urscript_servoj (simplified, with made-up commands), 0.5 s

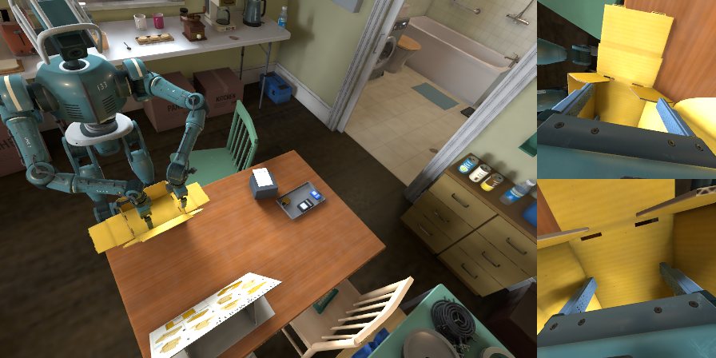R joints 66 4 -89 66 68 -80 -30, 477 29 15, 0 1 -100, -100 -6 0, 110. L joints 94 30 -117 79 107 -74 -44, 489 183 98, -19 -1 -98, 98 4 -19, 110. Torso joints 395. Base. Camera 1241 -14 1147, -47 46 -76, 55 82 16
right: servoj([1.1449, 0.0620, -1.5496, 1.1453, 1.1887, -1.3880, -0.5159])
right: rq_move(0)
left: servoj([1.6395, 0.5316, -2.0423, 1.3859, 1.8722, -1.2883, -0.7721])
left: rq_move(0)
set_torso([0.395])
set_base([0.000, 0.000, 0.0000])

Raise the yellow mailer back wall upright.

right: servoj([1.1293, 0.0566, -1.5562, 1.1198, 1.1782, -1.3653, -0.5107])
left: servoj([1.6344, 0.5935, -2.0694, 1.5496, 1.7912, -1.2181, -0.6643])
set_torso([0.393])
set_base([0.000, 0.000, 0.0002])
